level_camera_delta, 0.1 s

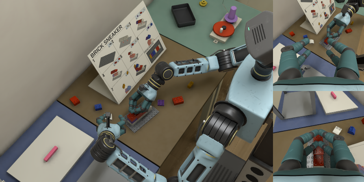R -37 1353 808, -61 56 -56, -67 0 74, 0, tips 19 -5 131, 19 5 131, -19 5 130, -19 -6 130. L -118 1237 690, 7 57 82, 100 -1 -9, 44, tips 19 30 131, 19 -30 131, -19 -31 131, -19 30 131. Base. Camera 1446, -2 83 56, 100 2 0

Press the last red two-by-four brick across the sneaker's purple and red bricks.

R501511500500500499500t500502499i500495498m500496499r500503499 L499500500500500500501t500500500i500499500m500500500r500500500 B500500500
